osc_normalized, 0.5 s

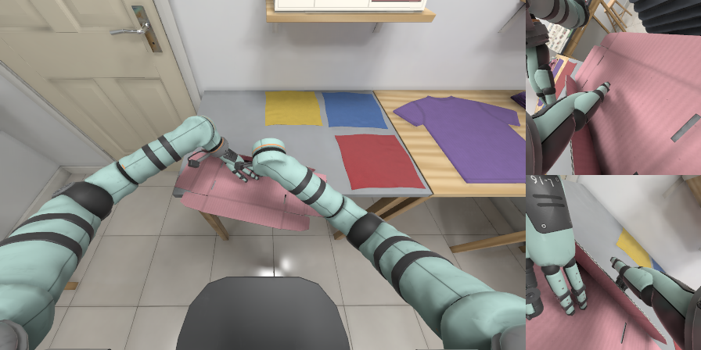R 522 -21 795, 1 0 -100, 98 -21 0, 0, tips 54 80 67, 19 68 88, 4 71 94. L 523 98 762, 14 11 -98, 21 97 14, 25, tips 47 -87 62, 22 -120 83, 5 -130 84. Base. Head 0 45. Camera 180 1 1280, 54 0 -84, 0 -100 0

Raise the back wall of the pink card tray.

[-0.032, 0.010, -0.018, 0.000, 0.000, 0.000, 1.00, 0.000, 0.000, 0.000, 0.000, 0.000, 0.000, 0.000, 0.000, 0.000, 0.000, 0.000, 0.002, 0.000, 0.000, 0.000, 0.75, 0.000, 0.000, 0.000, 0.004, -0.006, -0.018, -0.009, 0.010, 0.004, 0.000, 0.000, 0.000, 0.000, 0.000]
